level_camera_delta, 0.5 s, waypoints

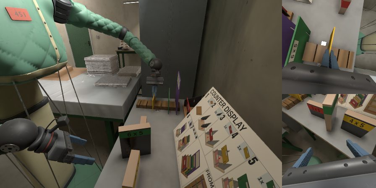R -216 392 340, 62 71 33, 57 -12 -81, 110. L 76 404 799, -9 89 -46, -98 0 20, 3. Base. Camera 500, -2 44 90, 100 4 0

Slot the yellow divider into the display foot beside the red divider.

R500500500 L568328472500500500497 B500500500
